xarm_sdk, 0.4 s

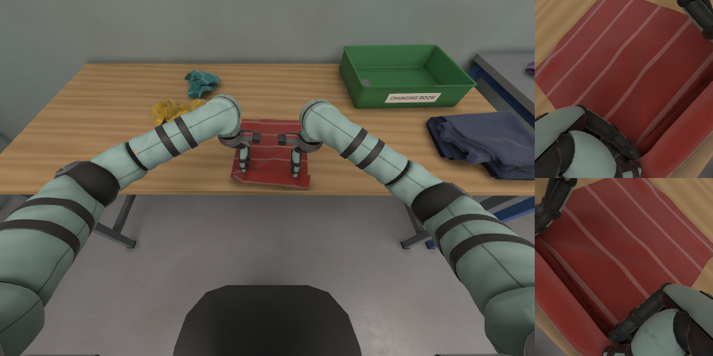R 492 -82 38, -50 9 -86, 87 3 -50, 0, tips 12 28 105, 18 40 105, 3 40 105. L 507 70 36, -50 -1 -86, -85 16 50, 0, tips 14 -34 103, 19 -45 105, 4 -44 104. Base. Head 0 48. Camera 148 0 534, 55 0 -84, 0 -100 0
right.set_servo_cartesian([491.8, -81.5, 38.2, -150.1, -5.4, 89.0])
right.set_gripper_position(0)
right.move_thumb(12.5, 28.3, 105.1)
right.move_index(17.9, 40.0, 104.8)
right.move_middle(2.7, 40.4, 105.1)
left.set_servo_cartesian([506.6, 69.9, 36.5, 150.1, -5.1, -97.5])
left.set_gripper_position(0)
left.move_thumb(13.6, -34.1, 103.4)
left.move_index(19.0, -44.5, 104.9)
left.move_middle(4.0, -43.8, 103.7)
base.move(0.0, 0.0, 0.0)
head.move(0.0, 48.1)

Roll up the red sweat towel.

right.set_servo_cartesian([502.7, -82.3, 37.4, -138.6, -6.0, 88.9])
right.move_thumb(14.6, 49.7, 96.9)
right.move_index(15.9, 27.1, 98.8)
right.move_middle(3.9, 34.0, 101.6)
left.set_servo_cartesian([516.1, 69.3, 35.1, 138.6, -5.7, -97.3])
left.move_thumb(15.0, -49.3, 96.9)
left.move_index(16.9, -33.1, 99.8)
left.move_middle(4.0, -42.1, 102.8)
head.move(-0.1, 48.1)
